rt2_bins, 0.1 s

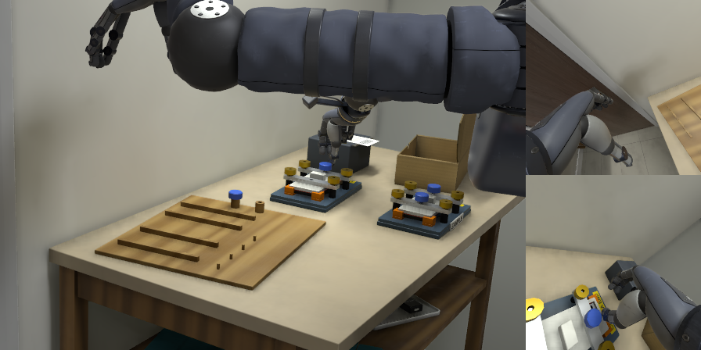R 471 -686 71, 10 -18 -98, 47 -86 21, 37, tips 16 22 124, 24 74 126, 7 74 126, -10 41 66, -21 39 59. L 610 -4 358, 0 0 -100, -100 0 0, 96, tips 15 12 123, 21 -106 124, 4 -106 125, -13 -107 122, -28 -104 102. Base. Camera 72 1142 578, 28 -92 -29, -95 -30 6

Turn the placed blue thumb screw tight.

0 128 135 128 128 128 128 155 128 128 128 128 128 128 128 128 128 128 128 128 128 128 128 128 128 128 128 128 128 0 128 128 128 128 128 128 128 128 128 128 128 128 128 128 128 128 128 128
